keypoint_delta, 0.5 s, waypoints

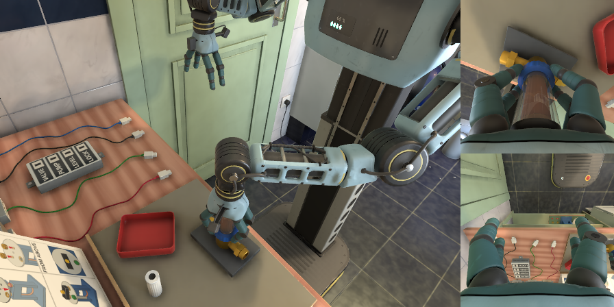R -51 453 837, 1 100 0, 66 0 -75, 112, tips 19 -66 131, 19 66 131, -19 66 131, -19 -66 131. L 29 606 396, 0 100 0, -93 0 38, 38, tips 19 26 130, 19 -28 131, -19 -29 131, -19 26 131. Base. Camera 688, 4 68 73, 100 -7 0

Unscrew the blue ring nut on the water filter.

R500500500 L499498499491501506511500494t500506500i500495500m500495500r500505500 B500500500
